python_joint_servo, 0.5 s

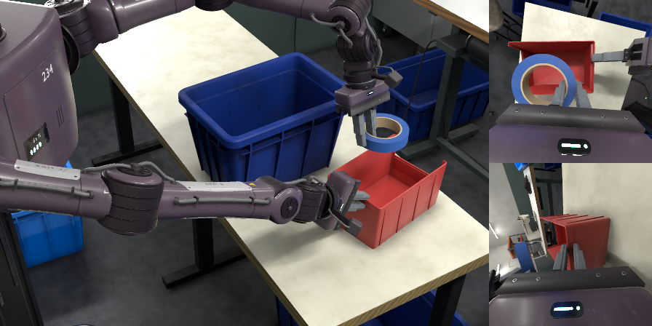R joints 75 -18 -119 33 -3 7 10, 662 276 124, 46 73 -50, -26 -42 -87, 12. L joints 101 45 -108 55 -71 19 65, 650 376 211, 22 -17 -96, -62 -79 0, 19. Torso joints 723. Camera 725 -791 1043, -22 75 -62, 96 28 -1
right.servo_j([1.315, -0.306, -2.085, 0.571, -0.056, 0.117, 0.175])
right.gripper.move(0.012)
left.servo_j([1.760, 0.781, -1.879, 0.962, -1.241, 0.334, 1.142])
left.gripper.move(0.019)
torso.move(0.723)

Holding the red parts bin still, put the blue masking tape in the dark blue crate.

right.servo_j([1.316, -0.300, -2.086, 0.582, -0.059, 0.112, 0.176])
right.gripper.move(0.038)
left.servo_j([1.958, 1.232, -1.780, 1.617, -1.329, 0.046, 1.572])
left.gripper.move(0.000)
torso.move(0.722)
